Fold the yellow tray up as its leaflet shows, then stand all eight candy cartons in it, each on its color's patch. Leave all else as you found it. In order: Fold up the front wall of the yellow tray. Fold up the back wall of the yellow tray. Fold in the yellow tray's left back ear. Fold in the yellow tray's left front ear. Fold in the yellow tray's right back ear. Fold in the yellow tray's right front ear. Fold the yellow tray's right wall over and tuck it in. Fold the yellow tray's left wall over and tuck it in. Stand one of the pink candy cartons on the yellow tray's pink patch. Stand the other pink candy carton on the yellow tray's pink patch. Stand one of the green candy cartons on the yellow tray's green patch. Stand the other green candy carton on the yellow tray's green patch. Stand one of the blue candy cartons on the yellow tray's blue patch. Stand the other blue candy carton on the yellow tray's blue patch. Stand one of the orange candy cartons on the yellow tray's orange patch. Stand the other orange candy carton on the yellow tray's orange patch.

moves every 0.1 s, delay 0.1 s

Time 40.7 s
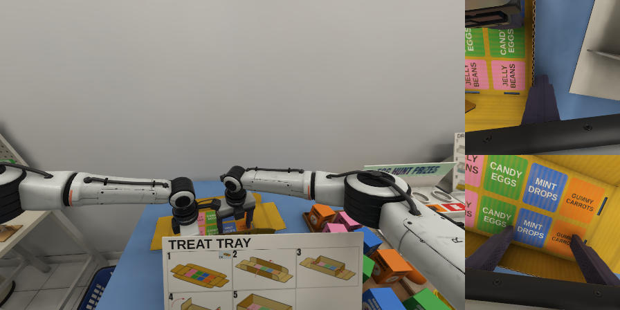C532 R501643338499600502595500532100e562554299 L467640320500600499534499406000e403544294

L498503542501500499540
L497509530503500499540
R500501502500499500500 L500500497500500500540
L496500494498499501540
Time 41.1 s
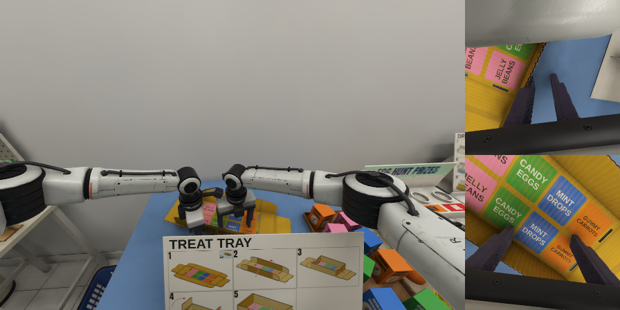C532 R501643340499600502597500526099e561555299 L468640331501600499532499405035e407546296

L500501496497500500532
L501500499499500500500
R501501499501498500500
hold
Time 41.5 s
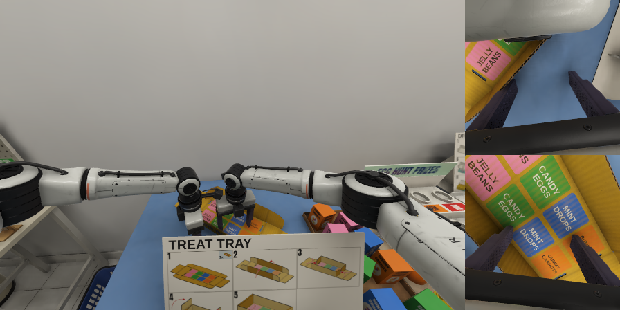C532 R501643339499600501596500527100e561554299 L467640328500600498533498406090e406546295

L499500499500500500460
R503498500499502500500 L493498496501500500460
R505494501499506500500 L485496493502500500460
R504495499500511500500 L480495495502502500460
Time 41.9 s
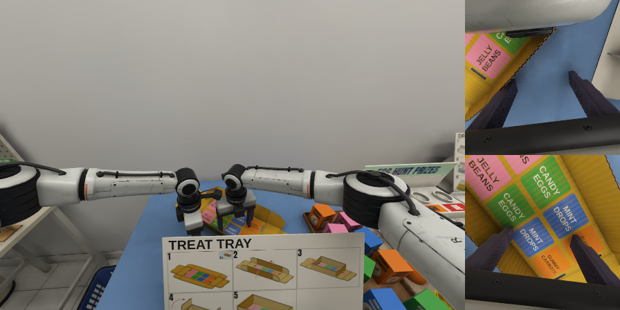C532 R502643339500600501596500527100e562554298 L466639328500600498533498406089e405546294

R501499496500514500500 L478495500501506500460
R500501494500516500500 L482497505500511500460e489494494
R500501494500517500500 L486499509499516500460
R501501494500517500500 L488500510499518500473
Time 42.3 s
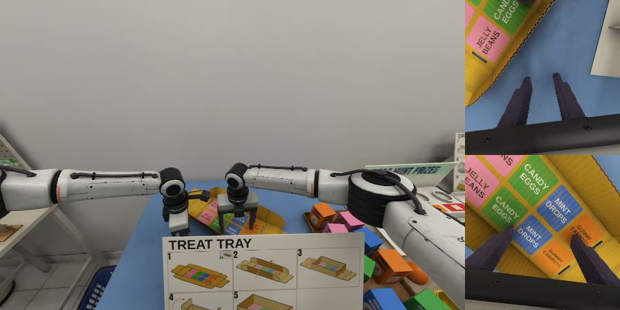C532 R503641338500600501600500507100e564554298 L458637327500600500524500403027e398543290

R501501494499517500500e502498500 L489500510500518500500
R500501493499517500500 L489500509500518500500
R500501494500516500500 L489499509500518500500
R501501494500516500500 L491500509500518500500
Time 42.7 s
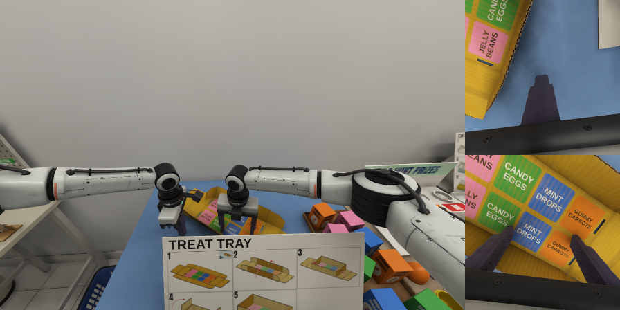C532 R503641335500600500598500481100e565553298 L453637332500600499497499400000e396543290

R501501493500517500500 L492500509501518500500
R501501493500517500500 L492500511501518500500
R500501494500515500500 L491500514500518500500
R500505497500510500500 L492500516500518500500e506499504
